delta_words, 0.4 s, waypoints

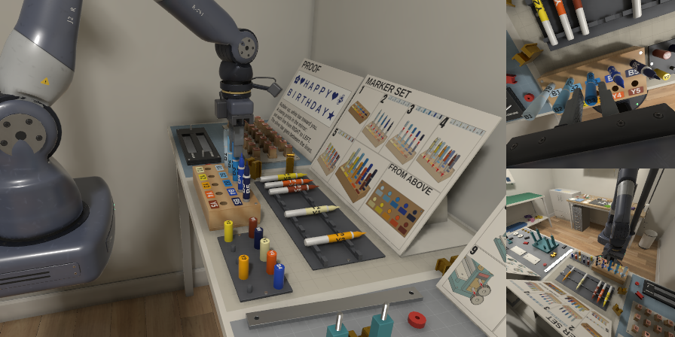R -33 309 806, 0 100 -1, 29 -1 -96, 26. Base. Camera 441, 1 41 91, 100 -2 0

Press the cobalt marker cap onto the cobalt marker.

R up 17 near 1 tipaway 0 B500500500
